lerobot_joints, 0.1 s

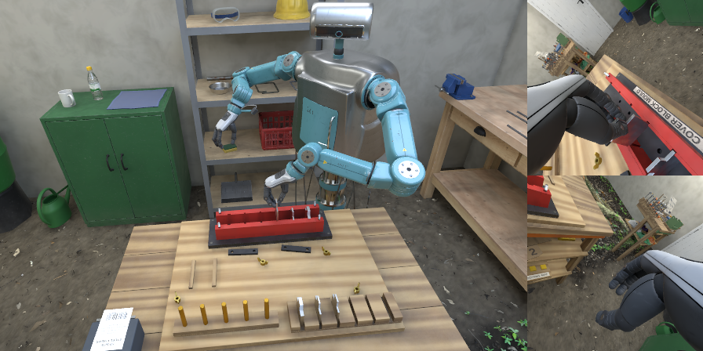R joints 42 66 -49 137 38 -80 63, 403 -257 1025, 0 1 -100, 100 0 0, 40, tips 15 19 124, 21 74 126, 4 74 125. L joints 50 50 -59 120 48 -64 23, 450 159 992, 4 3 -100, -79 62 -1, 0, tips 15 -39 124, 21 -55 125, 3 -53 126. Torso joints 394. Base. Camera 989 891 1716, -46 -69 -56, -82 57 -3
{"right_j1.pos": 41.5, "right_j2.pos": 66.0, "right_j3.pos": -49.4, "right_j4.pos": 137.0, "right_j5.pos": 37.9, "right_j6.pos": -79.9, "right_j7.pos": 63.1, "right_grip.pos": 42, "right_thumb_x.pos": 15.2, "right_thumb_y.pos": 19.2, "right_thumb_z.pos": 124.4, "right_index_x.pos": 20.6, "right_index_y.pos": 74.3, "right_index_z.pos": 125.5, "right_middle_x.pos": 3.6, "right_middle_y.pos": 74.0, "right_middle_z.pos": 125.1, "left_j1.pos": 49.7, "left_j2.pos": 50.2, "left_j3.pos": -58.5, "left_j4.pos": 119.6, "left_j5.pos": 47.5, "left_j6.pos": -64.3, "left_j7.pos": 23.4, "left_grip.pos": 0, "left_thumb_x.pos": 15.1, "left_thumb_y.pos": -38.9, "left_thumb_z.pos": 124.1, "left_index_x.pos": 21.1, "left_index_y.pos": -54.7, "left_index_z.pos": 125.2, "left_middle_x.pos": 3.3, "left_middle_y.pos": -52.6, "left_middle_z.pos": 125.6, "t1.pos": 394.0, "forward.pos": 0.0, "left.pos": 0.0, "turn_left.pos": 0.0}

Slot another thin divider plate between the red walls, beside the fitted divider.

{"right_j1.pos": 41.5, "right_j2.pos": 66.0, "right_j3.pos": -49.4, "right_j4.pos": 137.0, "right_j5.pos": 37.9, "right_j6.pos": -79.9, "right_j7.pos": 63.1, "right_grip.pos": 42, "right_thumb_x.pos": 15.4, "right_thumb_y.pos": 19.0, "right_thumb_z.pos": 124.4, "right_index_x.pos": 20.5, "right_index_y.pos": 73.5, "right_index_z.pos": 125.5, "right_middle_x.pos": 3.6, "right_middle_y.pos": 73.5, "right_middle_z.pos": 125.0, "left_j1.pos": 49.2, "left_j2.pos": 50.1, "left_j3.pos": -58.8, "left_j4.pos": 119.2, "left_j5.pos": 47.0, "left_j6.pos": -63.8, "left_j7.pos": 23.2, "left_grip.pos": 0, "left_thumb_x.pos": 14.4, "left_thumb_y.pos": -52.3, "left_thumb_z.pos": 119.1, "left_index_x.pos": 20.8, "left_index_y.pos": -46.5, "left_index_z.pos": 121.3, "left_middle_x.pos": 4.2, "left_middle_y.pos": -45.6, "left_middle_z.pos": 122.0, "t1.pos": 394.0, "forward.pos": -0.2, "left.pos": 0.0, "turn_left.pos": 0.0}
